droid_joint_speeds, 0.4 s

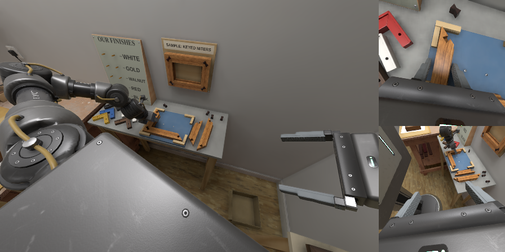R joints 128 49 -113 144 -20 14 -86, 326 -75 343, -8 79 -61, 97 20 14, 110. L joints 91 85 -120 125 -42 -39 -48, 411 508 38, 48 15 -87, 29 -96 0, 51. Torso joints 780. Camera 113 42 609, 52 35 -78, 55 -83 0

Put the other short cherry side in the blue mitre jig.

[0.00, 0.00, 0.00, 0.00, 0.00, 0.00, 0.00, 0.00, 0.10, 0.03, 0.09, 0.08, -0.26, 0.04, 0.15, 0.49, 0.000]
